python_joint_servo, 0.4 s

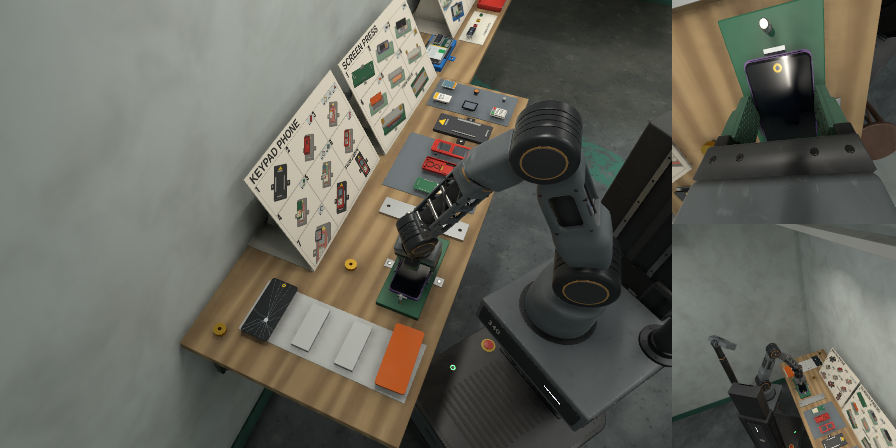R joints 49 23 134 -39 32 -48, 217 -278 37, -29 -19 -94, -56 83 0, 69. Torso joints 513. Base. Camera 701 209 1035, -29 -54 -79, -86 50 -2
arm.servo_j([0.856, 0.398, 2.337, -0.687, 0.564, -0.834])
arm.gripper.move(0.069)
torso.move(0.513)
base.move(0.000, 0.000, 0.000)

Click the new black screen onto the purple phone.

arm.servo_j([0.856, 0.393, 2.337, -0.681, 0.568, -0.840])
arm.gripper.move(0.079)
